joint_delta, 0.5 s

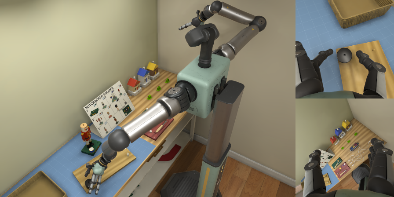R joints 48 124 -10 129 -72 20 -101, 401 -481 630, 63 -12 -77, -58 -73 -36, 126, tips 0 -75 145, 23 74 147, 0 74 147, -23 74 147. L joints 69 74 -122 94 -24 -53 -110, 433 641 87, 34 62 -70, 88 -48 -1, 60, tips 0 40 145, 23 -102 129, 0 -38 146, -23 -102 129. Torso joints 935. Base. Camera -367 1024 1366, 48 -60 -64, -80 -60 -4

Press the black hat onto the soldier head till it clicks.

R501500500500500500500500 L454449488443541512518501t500500500i500500500m500500500r500500500 B500500500
